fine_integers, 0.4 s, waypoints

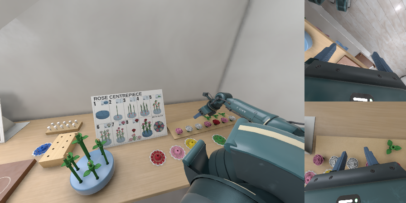R 291 -676 91, 50 -8 -87, -17 -98 -1, 52. L 338 331 235, 0 0 -100, 0 100 0, 110. Base. Head -43 30. Camera 96 -61 523, 64 -59 -50, -68 -73 0
29138,-67573,9071,29890,-2655,8045,5222,33795,33117,23487,-13,31408,-18,11000,0,0,0,-7464,5194

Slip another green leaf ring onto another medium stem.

25432,-82176,4361,28235,-7496,7559,5222,33785,33118,23452,-14,31414,-10,11000,-2,6,2,-7449,5196
